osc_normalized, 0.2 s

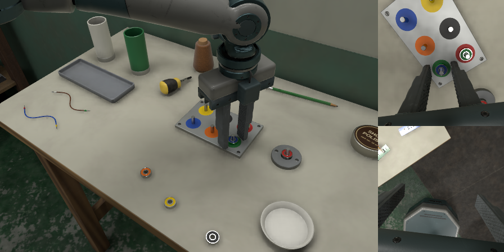R 710 4 1017, 0 0 -100, 0 -100 0, 128. L 619 592 822, 0 0 -100, 97 26 0, 36. Camera 453 177 1293, 13 70 -70, 97 -23 -5

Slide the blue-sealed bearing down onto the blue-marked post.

[0.000, -0.001, 0.000, 0.000, 0.000, 0.000, -1.00, 0.002, 0.004, -0.002, 0.000, 0.000, 0.000, 0.44]
